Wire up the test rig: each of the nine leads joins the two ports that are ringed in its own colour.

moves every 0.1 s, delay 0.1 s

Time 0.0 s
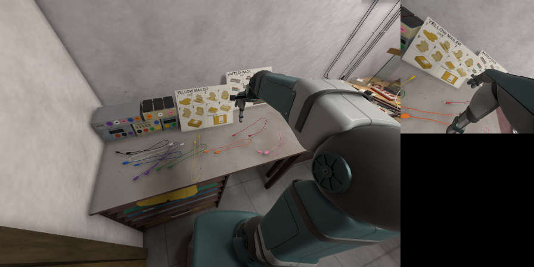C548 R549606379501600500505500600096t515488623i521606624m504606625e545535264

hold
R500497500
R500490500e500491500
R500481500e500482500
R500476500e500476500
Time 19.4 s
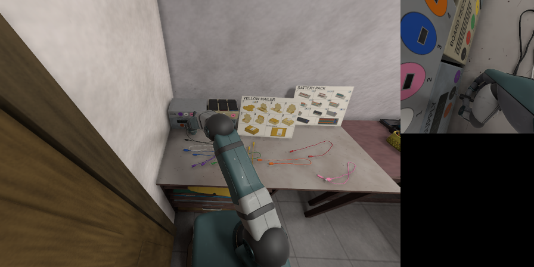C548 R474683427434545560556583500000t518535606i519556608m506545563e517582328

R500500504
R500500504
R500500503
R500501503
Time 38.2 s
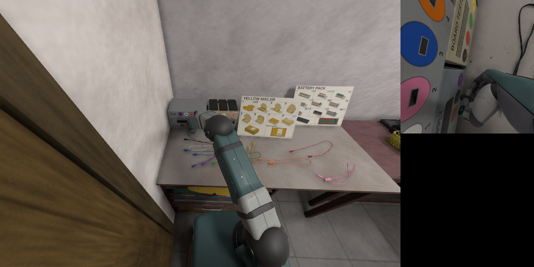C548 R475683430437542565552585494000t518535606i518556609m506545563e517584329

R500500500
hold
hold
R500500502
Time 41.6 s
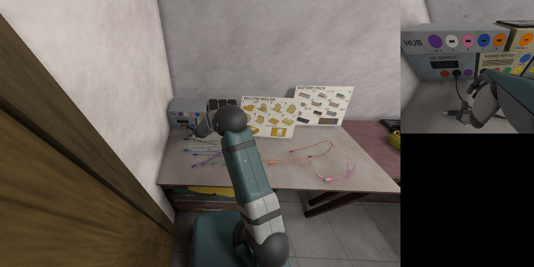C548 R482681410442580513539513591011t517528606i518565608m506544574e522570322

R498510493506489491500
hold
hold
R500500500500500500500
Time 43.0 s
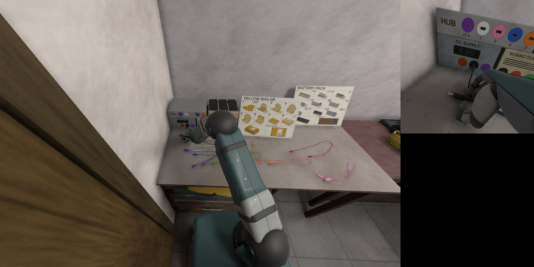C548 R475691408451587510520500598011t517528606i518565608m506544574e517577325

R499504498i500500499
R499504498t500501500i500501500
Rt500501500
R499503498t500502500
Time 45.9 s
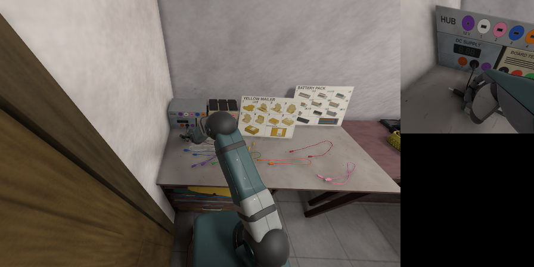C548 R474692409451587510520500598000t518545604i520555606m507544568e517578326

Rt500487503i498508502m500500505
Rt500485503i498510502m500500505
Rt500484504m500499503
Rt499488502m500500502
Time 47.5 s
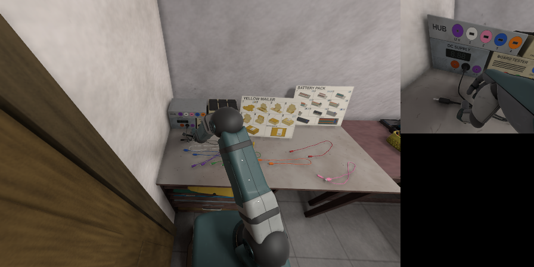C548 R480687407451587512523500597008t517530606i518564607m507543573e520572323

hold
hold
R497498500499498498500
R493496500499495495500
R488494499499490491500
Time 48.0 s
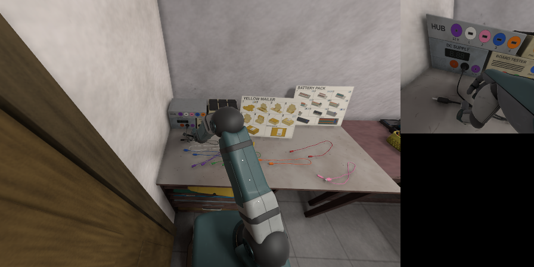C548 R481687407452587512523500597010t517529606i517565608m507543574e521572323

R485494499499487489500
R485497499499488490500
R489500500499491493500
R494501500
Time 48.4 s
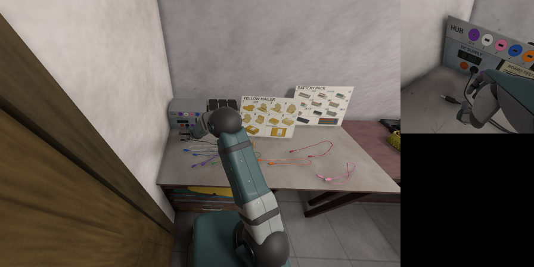C548 R476685406463593503507499600010t517529606i517565608m507543574e519571322

hold
R499500500
hold
R499501500
R494502500500499500500
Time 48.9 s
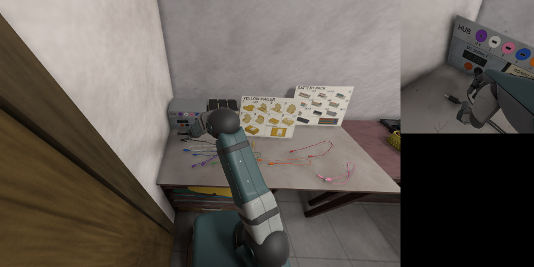C548 R474685406466594501503500600010t517529606i517565608m507543574e518572322

R489504500500498500500
R486509500500497499500
R487514500
R491516500500499500500
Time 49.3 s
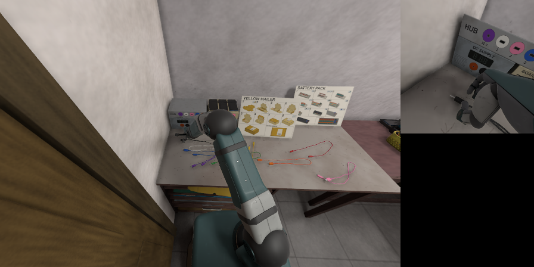C548 R470688406466594500500500600010t517529606i517565608m507543574e516574323

R496515500t501505500i501495500
R499509500500500500500
R500504500i500495500
Rt500502500i500495500
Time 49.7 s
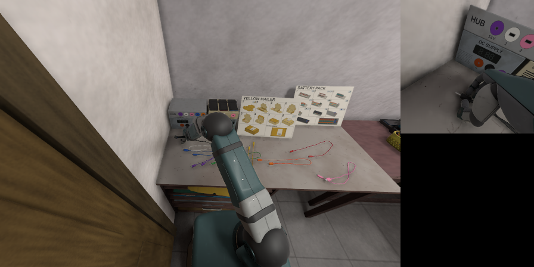C548 R468693406466594500500500600004t518533606i518561608m507543574e514578325

R499501500i501495500
Rt500501500i501495500
Rt500498500i500499500
Rt501507497i501493496m500500498
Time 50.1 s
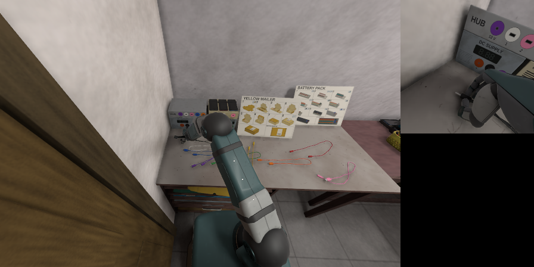C548 R468693406466594500500500600001t518534606i519557608m507543574e514578325

Rt501514492i502487491m500500497
Rt502519489i504483488m500500497
Rm500500497
Rt501515492i501485491m500500497
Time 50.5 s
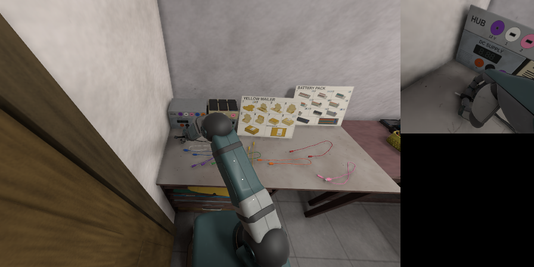C548 R468693406466594500500500600000t518535606i520556608m507543571e514578325

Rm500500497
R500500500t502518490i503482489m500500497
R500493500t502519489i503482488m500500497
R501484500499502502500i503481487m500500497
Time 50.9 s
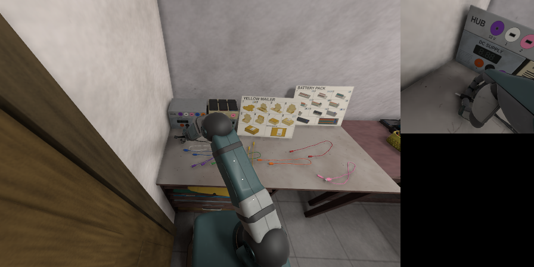C548 R468693406466594500500500600000t518535606i520556608m507543568e514578325

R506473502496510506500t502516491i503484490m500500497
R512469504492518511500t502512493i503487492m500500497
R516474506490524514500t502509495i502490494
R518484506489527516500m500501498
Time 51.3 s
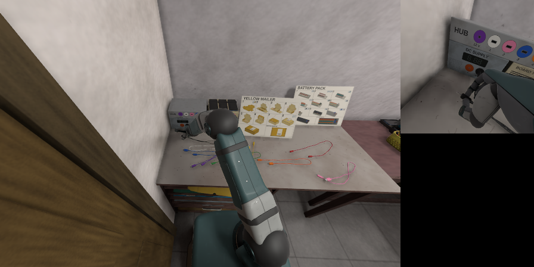C548 R471682407456590500516508598000t517535607i518556609m507543564e517572322

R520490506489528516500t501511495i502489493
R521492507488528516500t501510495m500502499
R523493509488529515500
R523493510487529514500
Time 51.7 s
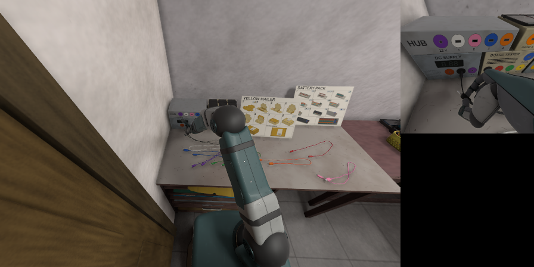C548 R478678410438578507548531582000t517535607i518556609m507545562e521569321

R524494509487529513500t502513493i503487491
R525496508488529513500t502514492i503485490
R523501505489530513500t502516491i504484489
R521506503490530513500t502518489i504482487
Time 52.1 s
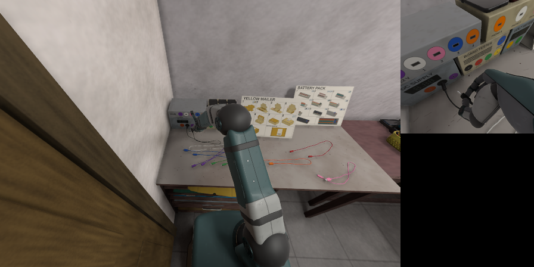C548 R486675414430569520566551555001t518535607i519556609m507545562e524568321

R518510501491530513500t502520488i504481486
R517513502492530513500
R516517510493529512500t503520488
R514519519494526511500
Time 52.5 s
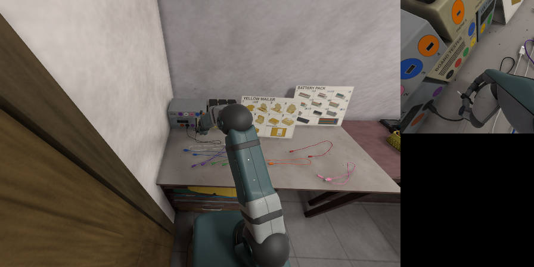C548 R493678415431560542570569517001t517535607i519556609m507545562e526569323

R509516522496518507500
R505510519498509503500
R502504511t503518489i504482487
Rt502516491i503483489
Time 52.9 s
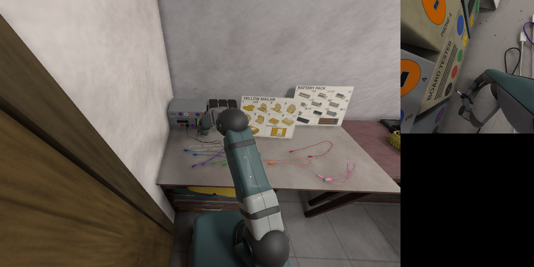C548 R497685424438556556564577494001t517535607i519556609m507545562e526577328

Rt502512494i503487492m500500499
Rt501510495i502490493
hold
Rm500500501
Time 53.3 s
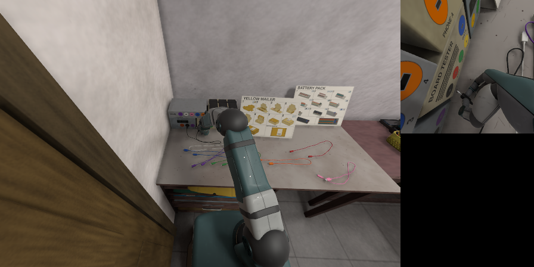C548 R497685424438556556564577494001t517535607i518556609m507546562e526577329

R500501502500498499500
R499502505499494497500
R499502507499493496500
R500502507499494497500
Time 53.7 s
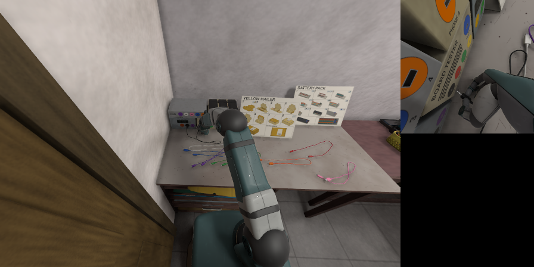C548 R497685426437558552566575497001t517535607i519556609m507546562e526579329

R500501507499497498500
R500500506
R500500504
R500500503
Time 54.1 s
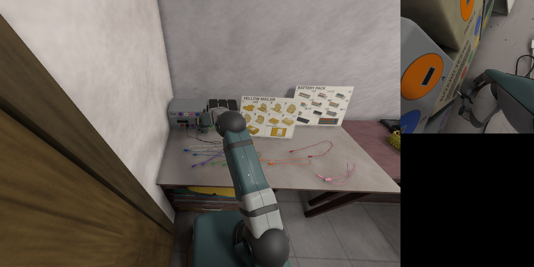C548 R497686428437560549568573499001t517535607i519556609m507546562e526581331

R501499502
R502498500
R502497499
R502496499
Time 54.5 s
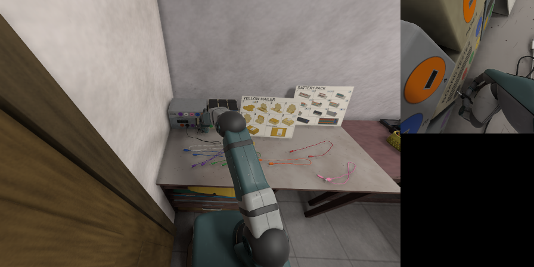C548 R498685428437560549568573499001t517535607i519556609m507546562e527582331

R503496500500501500500
R503496500t502511494i501489493
R503496500t503513493i502487492
R503496500t503515492i503486491
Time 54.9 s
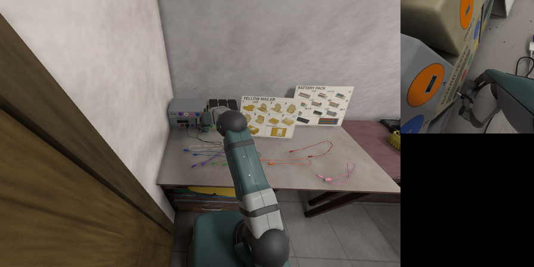C548 R498684428437560550568573498001t517535607i518556609m507546562e527581330

R503497502t503517490i504484489
R502498503t503518489i504482488
R501499504t503520487i504481486
hold
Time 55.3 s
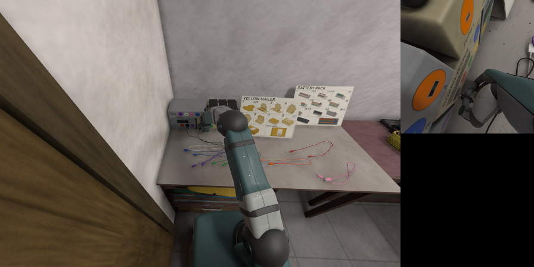C548 R499683429437560550568573498001t518535607i518556609m507546562e528580330

R500499501
Rt503519488
hold
R500499502
R500499504
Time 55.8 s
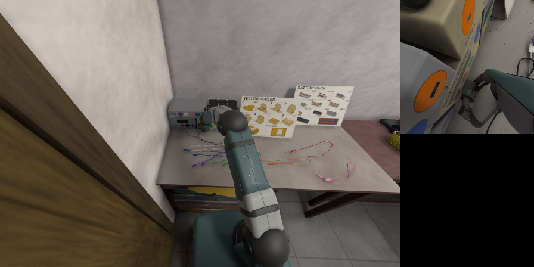C548 R499683429437560550568573498000t518535606i519556609m507546563e528580331

R500499505
R500500506
R500499506501501500500
R501499507
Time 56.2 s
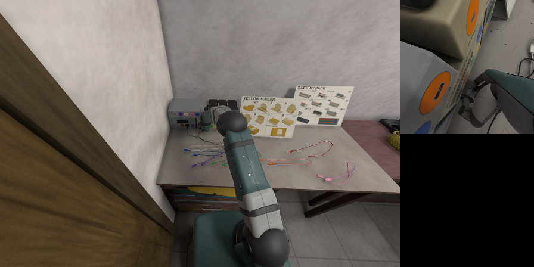C548 R499684430437560549568573498000t517535606i519556609m507546563e528581331

R500499507
R500499508500500500500
R500499507
hold
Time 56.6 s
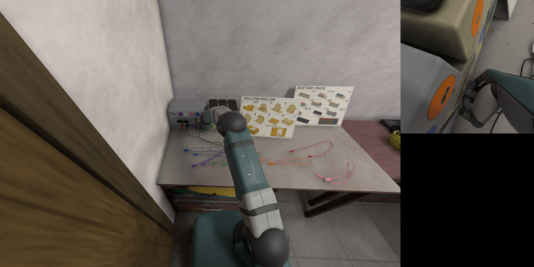C548 R499683432438560550568573498000t516536606i519556609m507546563e528583332

hold
hold
hold
hold
hold
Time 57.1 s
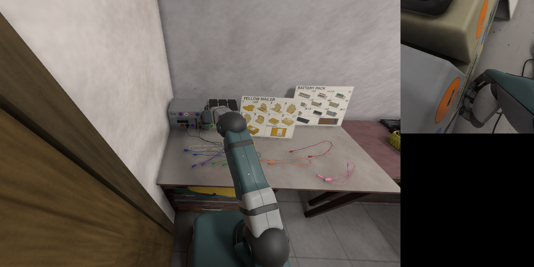C548 R500683433438560550568573498000t517535606i519556609m507546563e528583332

R500500501t503514492i502486491
R500500500t501504498i501495498
Rt500499500i500501500
R500500498t499496500i499504500
R500500490t500495500i499505500
R499501482500499500500
R499501479i500503500
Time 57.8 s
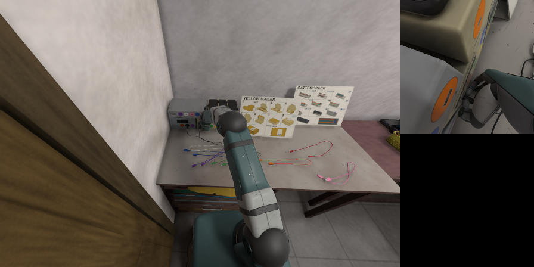C548 R500683431437560550568573498005t517532606i519559609m507546563e528582331

R499501482500499500500t500502500i499502499m500499505
R499501490m500498507
R499500496t501502500m500498507
Ri500499499m499499507
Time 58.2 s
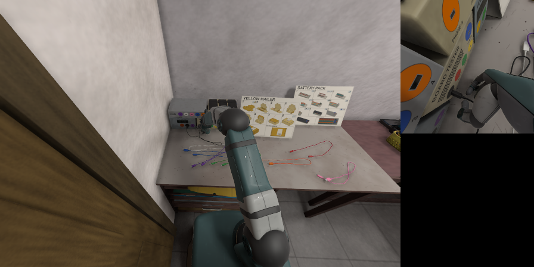C548 R499684424437559550568573499007t517532607i518562609m507544567e527577329

Rt501504500i501494500m499500505
Rt500504500i501494500
R500500501i501495500
Rt500502500i501494500
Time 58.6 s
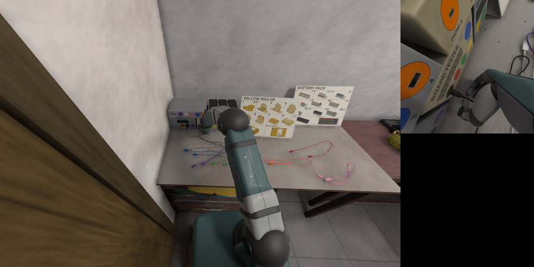C548 R499684424437559550568573499001t518535607i518558609m506543573e527577329

Ri500494500m500500501
Rt500502500i500495499
Rt500497500i501494498
Rt500501498i501496497
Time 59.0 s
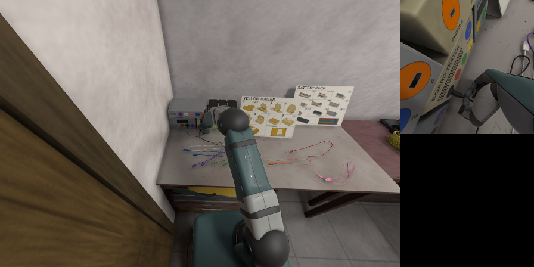C548 R499684424437559550568573499000t518537607i519553609m506543574e527577329

Rt501509494i502489493m500500498
Rt502517490i503485489m500500497
Rt502518489i503484487m500500497
Rt502518490i503484488m500500497
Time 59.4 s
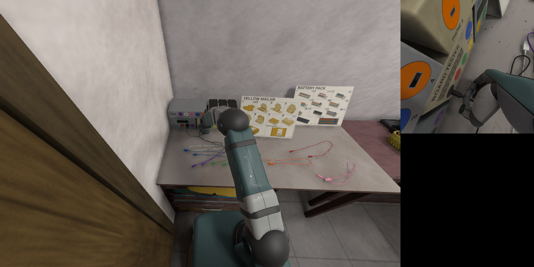C548 R499684424437559550568573499000t518538605i520549607m506543573e527577329

R501499500m500500497
Rm500500497
R501499501t502518489i504483487m500500497
Rm500500497
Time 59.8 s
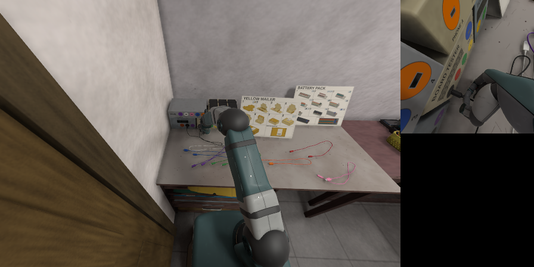C548 R499684424437560550568573499000t518539606i520549607m506543569e527577329

Ri504483486m500500497
R500500501m500500497
hold
Rm500501498
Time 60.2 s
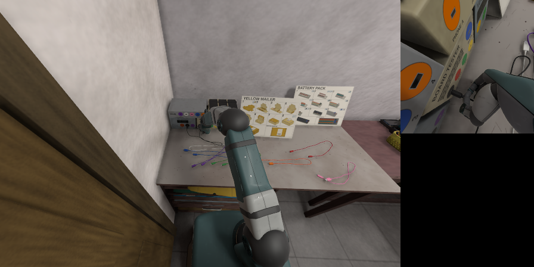C548 R499684425437560550568573499000t518539606i520549607m506543566e528577329

hold
hold
R500499502m500501499
R500499504
R500500506
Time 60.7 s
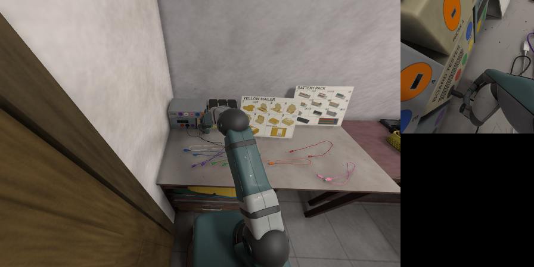C548 R499684425437560550568573498000t518539606i520549607m506545563e527577329

R500499507500500500500t503518488
R500499508
R500499508
Rt503518489
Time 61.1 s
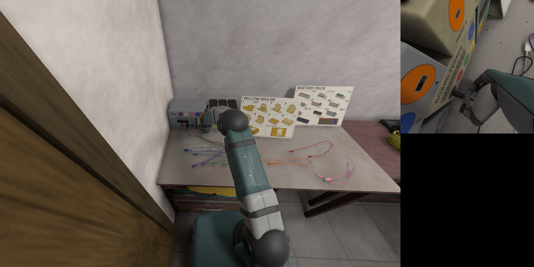C548 R499684426437560550568573498000t517540605i520549607m506545563e528579330

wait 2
R500499508
R500500510
hold
R499499510
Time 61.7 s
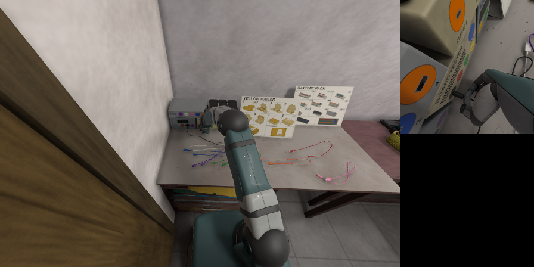C548 R500684427437560550568573498000t517540605i520549607m506545563e528579331

hold
hold
R499499512
R499499514
hold
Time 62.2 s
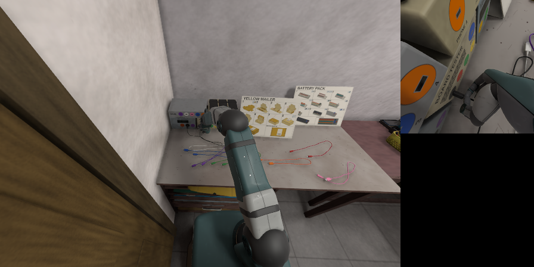C548 R500684427437560550568573498000t517540605i520549607m506545563e528579331

hold
R499498511
R499498507t502512493i502490491m500500502
R498499505t501502498i500502497m500499505
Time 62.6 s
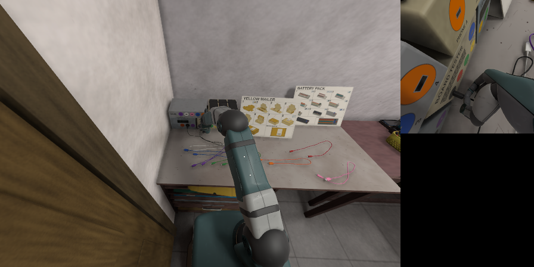C548 R500684427437560550568573498000t517540605i520549607m506545563e528579331

R499499501t500495501i498511500m500497508
R502496496499498499500t500493502i498512501m500499508
R506492489499495497500t501493502i498511501m500500506
R505488479498485493500t501490502i499510501
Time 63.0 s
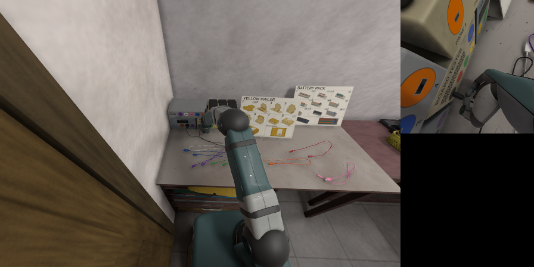C548 R500683426437559550568573499000t517537605i519555606m506543569e528577329

R504486474497476489500t500493501i499506500m500500502
R502486477496470487500
R501488481496468487500t500499499
R499490484496466488500
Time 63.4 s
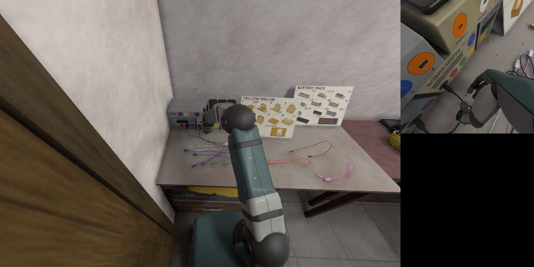C548 R502679416434570528575564517013t517527607i517567608m506543574e530570325

R497491486496466488500
R496491489496466489500
R496492489496466490500
R496493489496465491500
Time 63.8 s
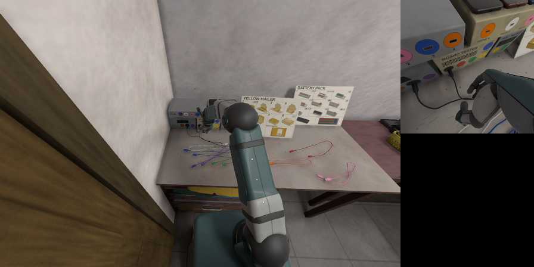C548 R501675409441581494569554549013t518527606i517567608m506543574e530568323

R496493490496465492500
R495494491495465492500
R495495491495465493500
R495495491495465494500
